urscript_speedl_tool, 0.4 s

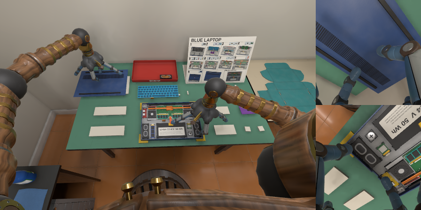R 227 743 343, -1 100 -8, -5 8 100, 93, tips 0 -56 179, 146 0 158, 0 56 179, -145 0 158. L -397 738 690, -1 100 0, 3 0 -100, 54, tips 0 37 179, 146 0 157, 0 -37 178, -146 0 157. Base. Head -10 58. Camera 816, 0 85 53, 100 0 0

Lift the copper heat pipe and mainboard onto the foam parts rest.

speedl(in_tool([0.043, 0.044, -0.011, -0.05, -0.04, -0.96]), a=5) # right
rq_move(180) # right
set_thumb([0.000, 0.043, 0.000]) # right
set_index([0.000, 0.000, 0.000]) # right
set_middle([0.000, -0.041, 0.000]) # right
set_ring([0.000, 0.000, 0.000]) # right
speedl(in_tool([0.000, 0.000, 0.000, 0.00, 0.00, 0.00]), a=5) # left
rq_move(184) # left
set_thumb([0.000, 0.000, 0.000]) # left
set_index([0.000, 0.000, 0.000]) # left
set_middle([0.000, 0.000, 0.000]) # left
set_ring([0.000, 0.000, 0.000]) # left
set_base([0.000, 0.000, 0.000])
set_head([0.00, 0.00])
